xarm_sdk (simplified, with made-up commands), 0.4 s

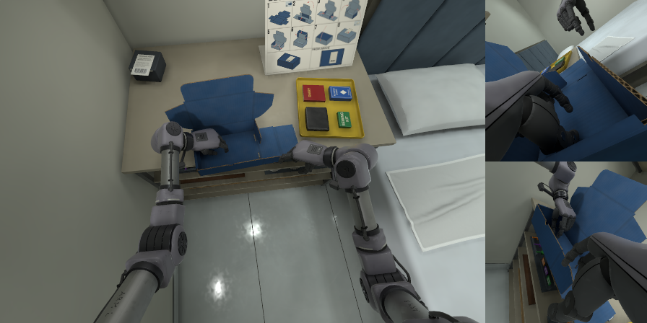R 440 -213 894, 5 22 -97, 62 75 21, 41, tips 15 8 124, 24 85 126, 5 44 74, -11 40 66, -27 37 60. L 562 28 824, 4 -33 -94, -12 93 -33, 16, tips 15 -25 124, 22 -69 126, 5 -43 74, -11 -40 66, -27 -38 59. Base. Head -9 69. Camera 216 -8 1576, 36 -5 -93, -15 -99 0
right.set_servo_cartesian([439.8, -213.3, 893.5, 168.0, -5.8, 141.5])
right.set_gripper_position(363)
right.move_thumb(14.8, 8.2, 124.2)
right.move_index(23.9, 84.8, 125.7)
right.move_middle(5.0, 43.6, 74.2)
right.move_ring(-11.3, 40.1, 65.7)
right.move_little(-27.0, 37.5, 59.7)
left.set_servo_cartesian([562.2, 28.2, 824.4, -160.5, 0.0, -172.5])
left.set_gripper_position(139)
left.move_thumb(14.7, -25.2, 123.6)
left.move_index(22.4, -68.5, 125.6)
left.move_middle(5.0, -43.2, 73.8)
left.move_ring(-11.3, -40.0, 66.1)
left.move_little(-27.1, -38.0, 59.2)
base.move(0.0, 0.0, 0.0)
head.move(-8.6, 68.8)

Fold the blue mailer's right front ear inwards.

right.set_servo_cartesian([427.1, -216.6, 838.9, 166.2, -0.4, 152.7])
right.set_gripper_position(366)
right.move_thumb(15.0, 8.3, 124.2)
right.move_index(23.9, 85.1, 125.7)
right.move_middle(5.0, 43.6, 74.3)
right.move_little(-27.0, 37.5, 59.8)
left.set_servo_cartesian([558.5, 28.8, 813.3, -160.1, 0.0, -172.7])
left.set_gripper_position(319)
left.move_thumb(8.6, -5.4, 125.4)
left.move_index(22.7, -69.1, 125.7)
left.move_middle(5.0, -43.4, 73.6)
left.move_ring(-11.5, -39.7, 65.6)
left.move_little(-27.2, -38.0, 59.3)
base.move(0.0, -0.1, 0.0)
head.move(-8.5, 68.8)
